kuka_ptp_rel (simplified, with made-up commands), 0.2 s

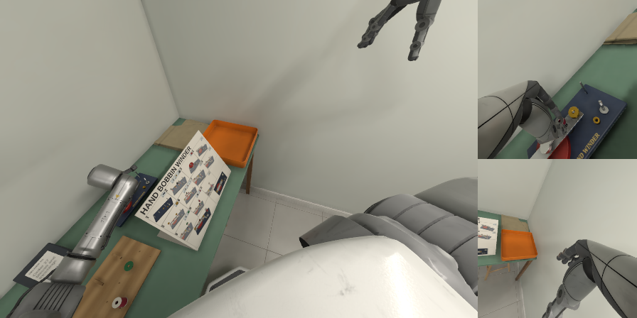R joints -28 91 75 113 101 -98 20, 383 -584 615, 0 0 -100, 100 0 0, 104, tips 9 -10 133, 25 112 135, 7 113 135, -11 113 131. L joints 29 25 -32 85 3 -81 66, 704 273 80, 0 0 -100, -87 -49 0, 6, tips 16 -35 134, 17 -67 135, 7 -48 68, -11 -47 60. Torso joints 840. Base. Camera 124 -37 736, 59 -29 -76, -45 -90 0

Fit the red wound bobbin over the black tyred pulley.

L: PTP_REL {A1 -0.13, A2 -0.22, A3 -0.16, A4 -0.68, A5 -0.27, A6 0.68, A7 0.17}
L: GRIP(0.0)
